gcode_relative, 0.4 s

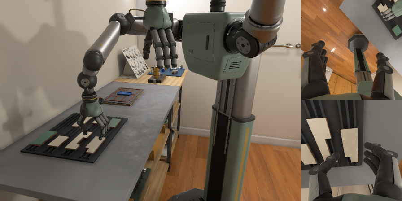R 610 -51 77, -3 1 -100, -79 61 3, 64, tips 0 -42 145, 23 40 146, 0 40 146, -23 40 146. L 443 202 423, 0 0 -100, 0 -100 0, 126, tips 0 76 145, 23 -74 147, 0 -74 147, -23 -74 147. Base. Camera 742 821 537, -39 -85 -35, -91 41 0

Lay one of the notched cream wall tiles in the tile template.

T1 G91 G1 X0.7 Y-0.3 Z-5.7 A0.0 B0.0 C0.0 S61.7
T1 M100 (thumb) 0.0 2.1 0.2
T1 M100 (index) 0.0 -1.3 0.0
T1 M100 (middle) 0.0 -1.3 0.0
T1 M100 (ring) 0.0 -1.3 0.0
